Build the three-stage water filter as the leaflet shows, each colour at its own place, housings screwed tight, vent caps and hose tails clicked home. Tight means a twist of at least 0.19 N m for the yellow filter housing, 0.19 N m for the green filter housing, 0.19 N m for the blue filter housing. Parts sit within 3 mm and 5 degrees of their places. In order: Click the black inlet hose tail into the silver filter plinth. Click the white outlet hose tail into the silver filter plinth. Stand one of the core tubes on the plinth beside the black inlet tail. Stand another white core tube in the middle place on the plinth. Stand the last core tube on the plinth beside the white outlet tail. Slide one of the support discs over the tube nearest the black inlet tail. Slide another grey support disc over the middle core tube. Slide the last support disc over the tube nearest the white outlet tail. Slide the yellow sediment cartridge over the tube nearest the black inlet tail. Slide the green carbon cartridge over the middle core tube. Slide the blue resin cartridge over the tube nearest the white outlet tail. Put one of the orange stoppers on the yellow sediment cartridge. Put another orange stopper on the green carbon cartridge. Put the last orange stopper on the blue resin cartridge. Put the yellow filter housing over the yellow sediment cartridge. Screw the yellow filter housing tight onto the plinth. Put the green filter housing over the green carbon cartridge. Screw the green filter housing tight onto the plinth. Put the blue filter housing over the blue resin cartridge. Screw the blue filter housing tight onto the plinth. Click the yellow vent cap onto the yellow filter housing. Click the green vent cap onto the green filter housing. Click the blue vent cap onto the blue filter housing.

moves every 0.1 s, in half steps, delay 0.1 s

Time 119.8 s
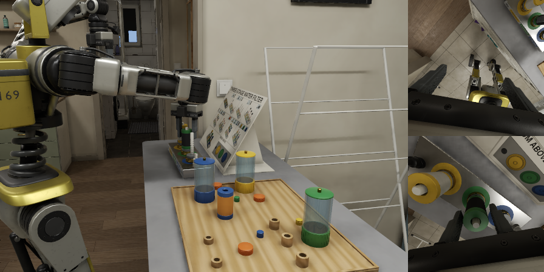C515 R482575551500600500589500455052e492520479 L404512561500600500571500430110e337471584

R500430498
R507424488500504498500
R514440475498510500503
R525464450500518500500
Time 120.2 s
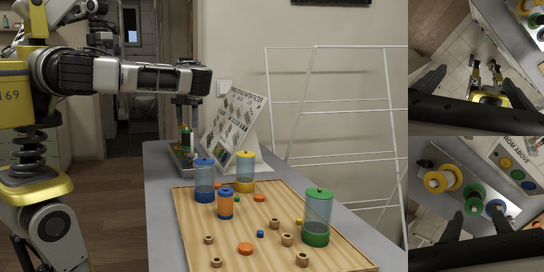C515 R483562549501600500588500453052e493515478 L404512561500600500571500430110e337471584

R537484426500524500500
R542496411500528500500
R541500405500530500500
R539502402498532502500
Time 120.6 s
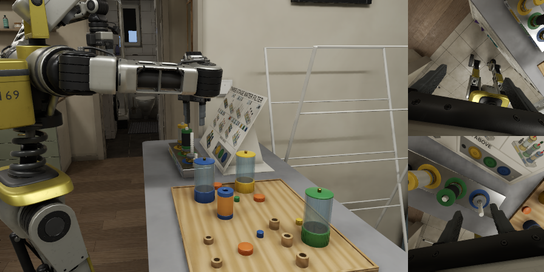C515 R491558532501600501578500437055e499513464 L404512561500600500571500430110e337471584

R537502402498532502500
R535504402500532500500
R533504402500532500500
R531506400498530500500
